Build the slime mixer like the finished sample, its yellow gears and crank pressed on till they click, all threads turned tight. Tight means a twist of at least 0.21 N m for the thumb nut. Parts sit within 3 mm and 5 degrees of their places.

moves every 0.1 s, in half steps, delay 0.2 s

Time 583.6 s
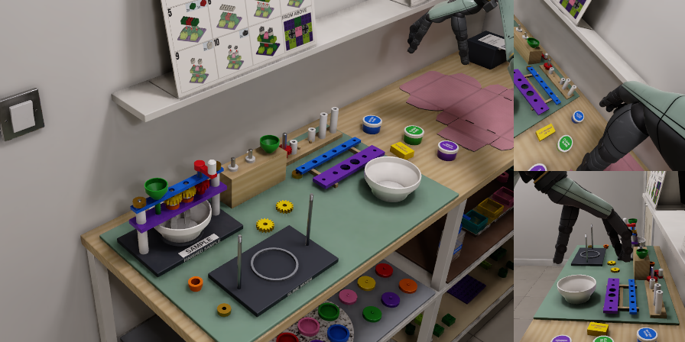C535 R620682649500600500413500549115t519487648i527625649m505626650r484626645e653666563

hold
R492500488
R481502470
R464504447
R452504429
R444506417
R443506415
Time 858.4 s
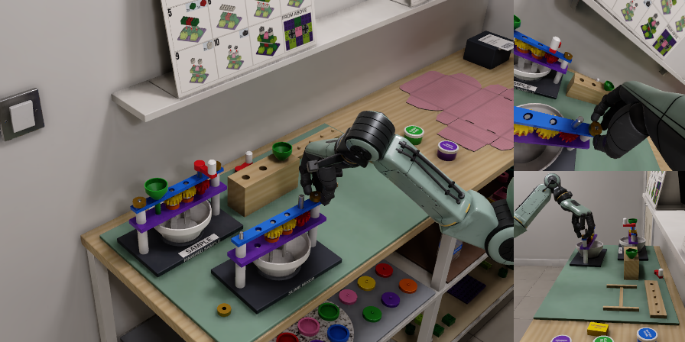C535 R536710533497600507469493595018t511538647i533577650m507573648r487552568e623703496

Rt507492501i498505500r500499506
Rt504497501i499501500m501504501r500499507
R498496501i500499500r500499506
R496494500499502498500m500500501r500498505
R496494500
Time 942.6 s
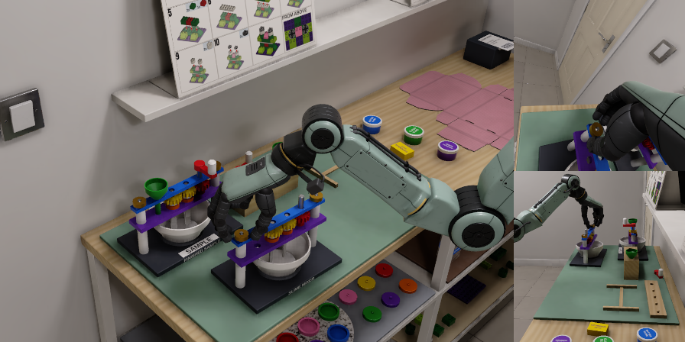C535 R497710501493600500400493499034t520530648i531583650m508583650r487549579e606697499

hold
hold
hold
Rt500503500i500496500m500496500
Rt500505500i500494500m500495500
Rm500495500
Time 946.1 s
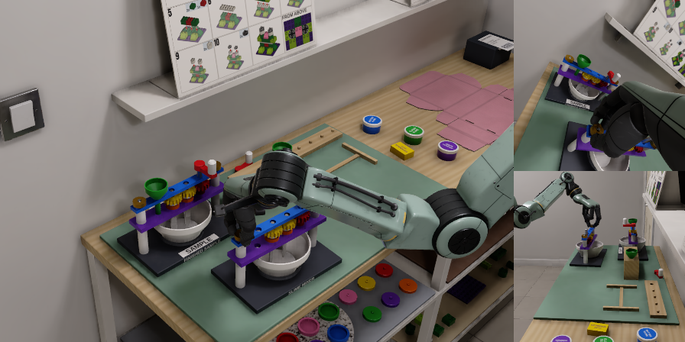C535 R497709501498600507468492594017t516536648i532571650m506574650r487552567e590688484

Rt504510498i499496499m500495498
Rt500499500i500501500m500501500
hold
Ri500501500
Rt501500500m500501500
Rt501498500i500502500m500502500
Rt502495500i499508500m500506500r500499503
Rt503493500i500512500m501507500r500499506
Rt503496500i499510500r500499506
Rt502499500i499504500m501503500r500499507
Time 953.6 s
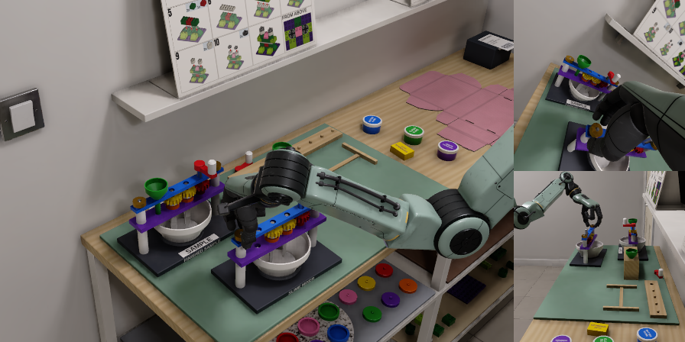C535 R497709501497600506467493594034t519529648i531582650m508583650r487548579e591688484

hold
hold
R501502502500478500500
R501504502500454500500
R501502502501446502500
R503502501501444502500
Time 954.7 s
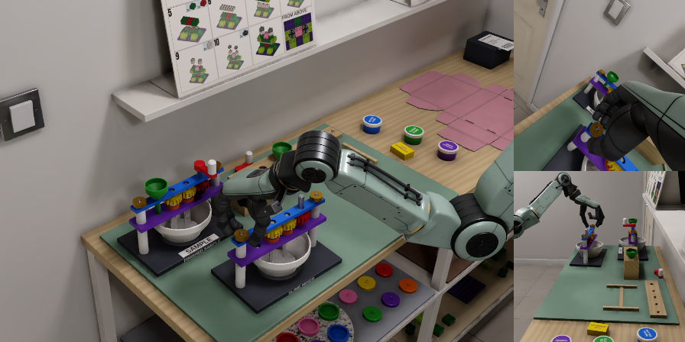C535 R498710501494600503413493549034t519529648i531582650m508583650r487548579e605697493

R501500502498436501500
R498500501498466501500
hold
hold
hold
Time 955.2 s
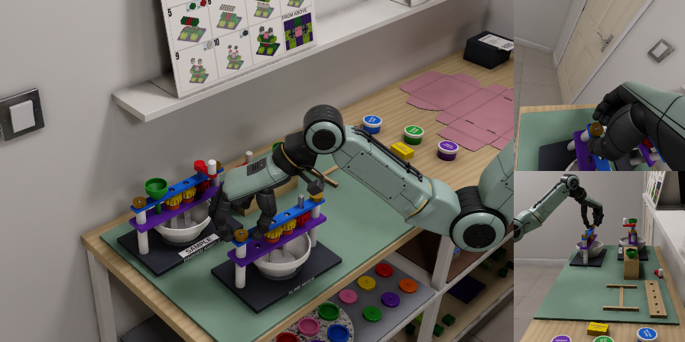C535 R497709501493600500400493499034t519529648i531582650m508583650r487548579e606697499

R501500502t500502500i500499500m500497500
R501500502t500504500i500496500m500495500
Rt500504500m500495500
Rt500504500i500496500m500495500
Rt500499500i500496500m500495500
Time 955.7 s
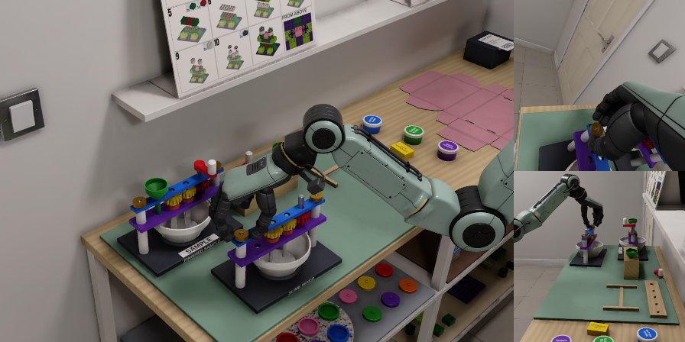C535 R498709501493600499400493500029t519532648i531580650m508579650r487548579e606697499

Rm500495500
Ri500496500m500495500
Ri500496500m500500499
Rt501506499i500499499m500497498
Rt502516496i499495498m500492496r500501497
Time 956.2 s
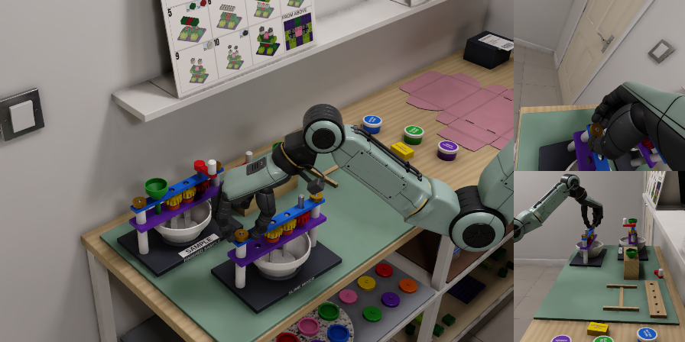C535 R497709501493600499400493500024t519531648i531575650m508574650r487548579e606697499

Rt503526492i498489496m499487495r500500496
Rt502529490i498486495m499485493
R500498500500512500500t501528490i498486495m499484493r500500497
R500498500502540499500r500500497
R502498499503564501500t501528490i497487496r500500497
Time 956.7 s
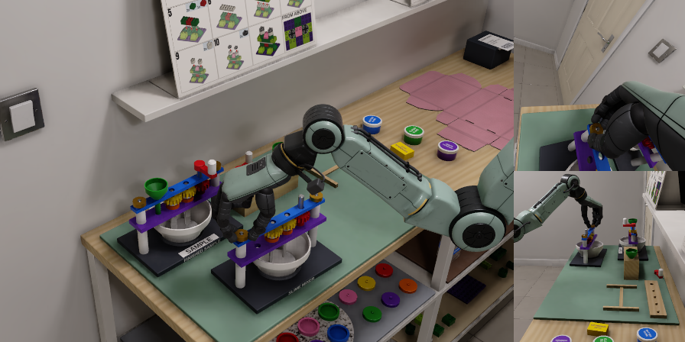C535 R498710501493600499400493503018t521536648i531573649m508573649r487548575e606697498

R502498499503576501500r500501497
R500500500500578500500t506527490m499483492r500501497
R501500502500578500500
R502500503502582499500t510527491i498491497m498480491r500501497
R502500503502586499500
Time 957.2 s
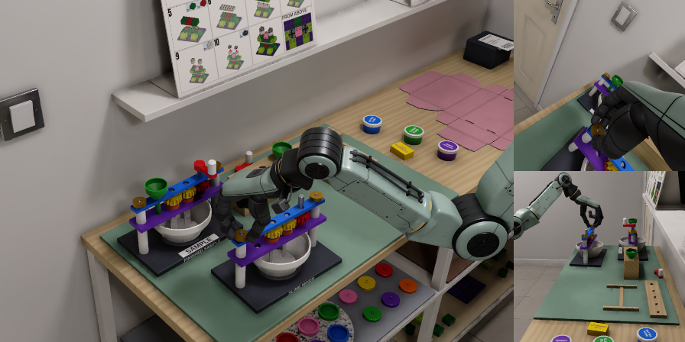C535 R497709500494600504424493565016t515537647i531570649m508575650r487550571e602695490

R501498502502580499500
R504498502501548497500t514526491i497490496r500502499
hold
R500498500t515527491i497487495m501485493
R494498499500500500500i497485495m501491496
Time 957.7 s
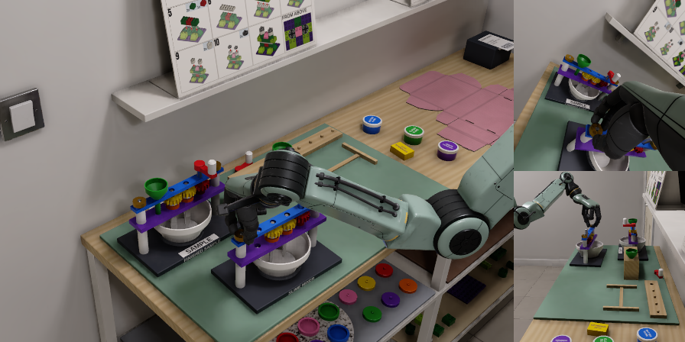C535 R498709501498600507467493594013t515538647i531573650m506567648r487552568e591689484

Rt508519494i498489496m500495497
Rt502506499i499496499m499498499
Rt499500500i500500499m499500500
Rt500499500i500501500
R496500498i500501500m500501500
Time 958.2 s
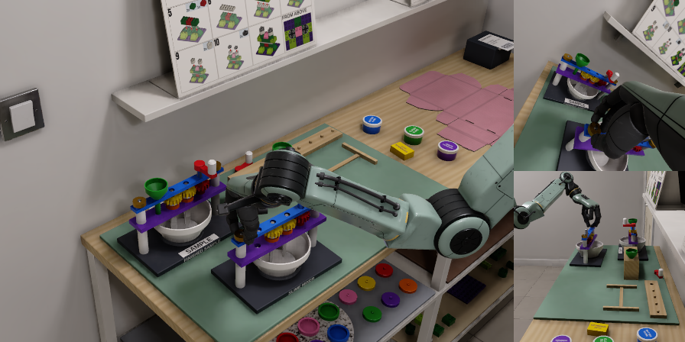C535 R498709501498600507468492594015t514537648i531574650m506567648r487552568e591688484

Rt501500499i500501500
Rt501497500i500503500m500504500
Rt503493500i500508500m500512500r500498504
Rt505491501i499507500m501516501r500499506
Rt504495501i499504500m502515501r500499506
Rt502500501m502505501r500499506
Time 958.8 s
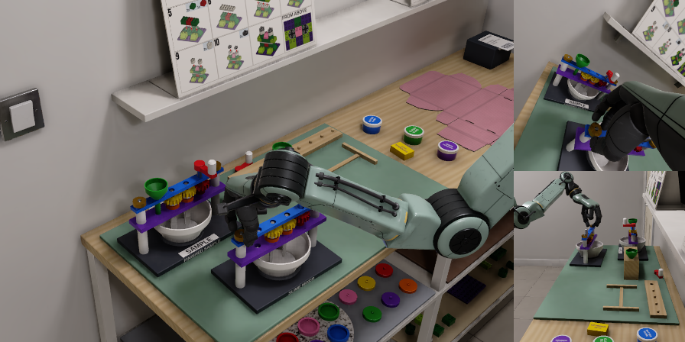C535 R498709501498600507468493594032t517530648i531582650m506579648r487551571e591688484

R500496500m501499501r500498505
Rr500498505
R500496500
hold
hold
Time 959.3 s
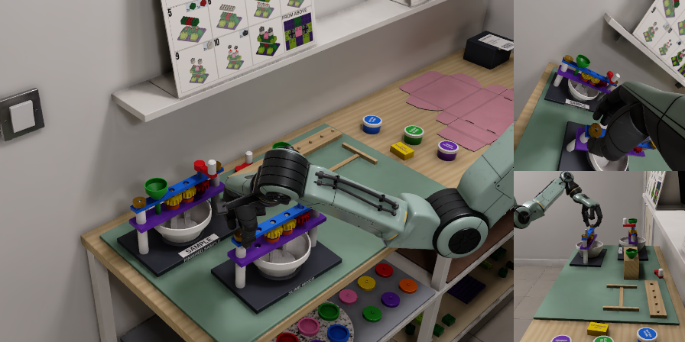C535 R498709501498600507467493594034t519529649i530583650m508583650r487548579e590688484

R500500500500496500500
R500502500500478500500
R501504502500460500500
R501504502500450500500
R501502502498446501500
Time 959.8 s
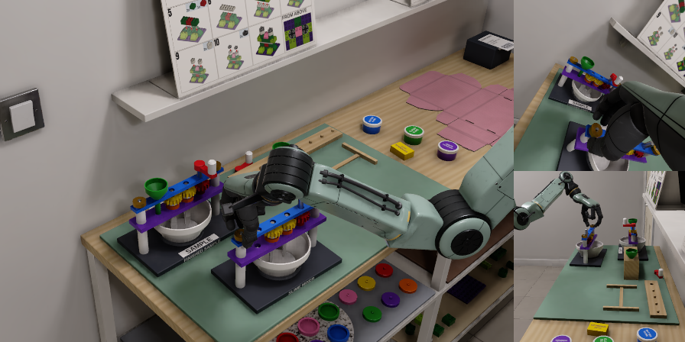C535 R497709501497600506453493588034t519529649i530583650m508583650r487548580e594691486

R501502502498438501500
R500502500500428500500
R500500500500436500500
R501498502498468501500
R501500502498492501500
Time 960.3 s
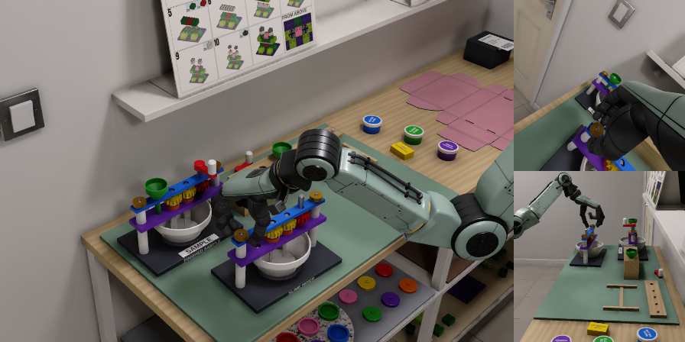C535 R497709501495600504412493547034t519529649i530583650m508583650r487548580e604696492

hold
hold
Rt500503500i500498500m500497500
Rt500504500i500496500m500495500
Rt500504500m500495500
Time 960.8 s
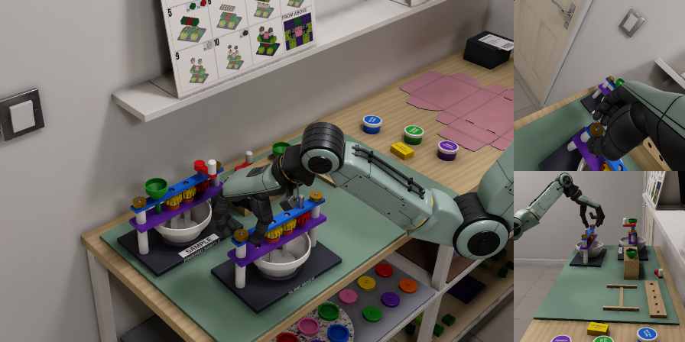C535 R497709501494600503410493544033t519530649i530583650m508582650r487548580e605697493

Rt500504500i500496500m500495500
Rt500504500i500496500m500495500
Rt500499500i500496500m500495500
Ri500496500m500499500
Ri500496500
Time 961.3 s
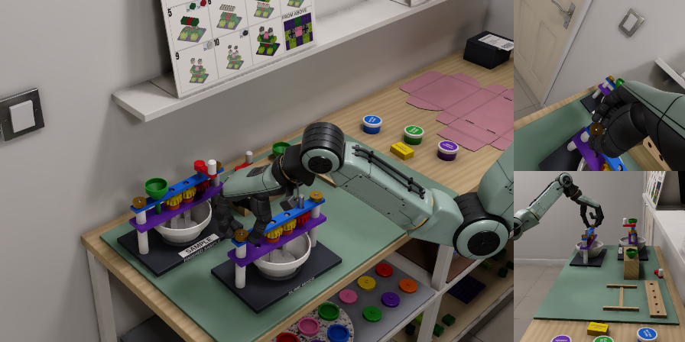C535 R498709501494600503410493544023t519534649i530576650m508575650r487548580e605697493

Ri500496500m500501499
Rt501505499i500499499m500497499
Rt502515496i499495498m500492497r500500497
Rt502516496i499494498r500500496
R501498497500514500500t501517496i499492498m500492497
R499498498500546500500t501519495i499491497m499490496r500500496
R498498497501572502500t502522493i498489496m499488495
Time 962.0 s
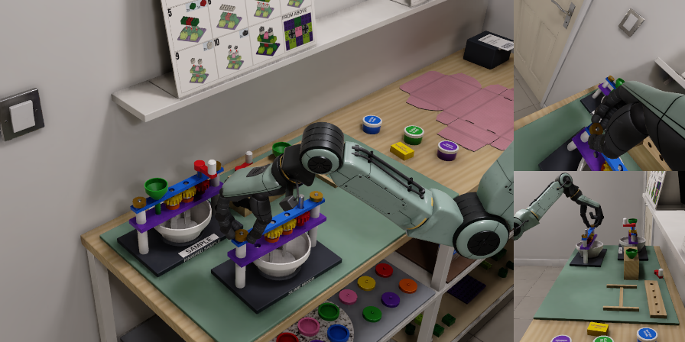C535 R498710501494600503411493545019t520536648i531573650m508574650r487548577e604696493

R498500497501582502500t504526491i498488496m499486494r500500497
R499498498500586500500t508528490i497487495m499485493r500501497
R500498500502570499500i497489496m499484493r500501497
R503498501502538499500t514528491i497488496m499481492r500501497
Rt516528490m499479491r500501497
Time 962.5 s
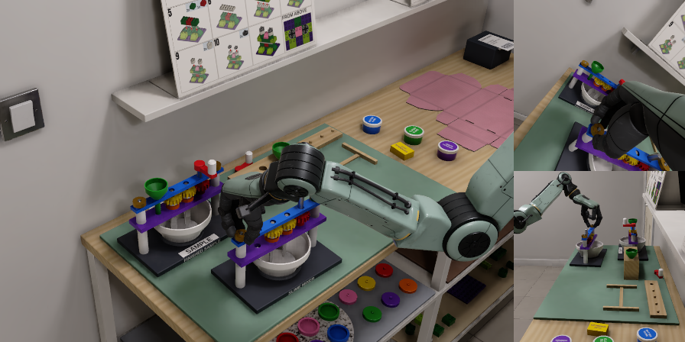C535 R497710500496600506458493591015t511538647i531569649m508576650r487549572e592689484

R507498503t518528490m499478490
hold
R503498501500500500500t519528490r500502499
hold
Rt520528490
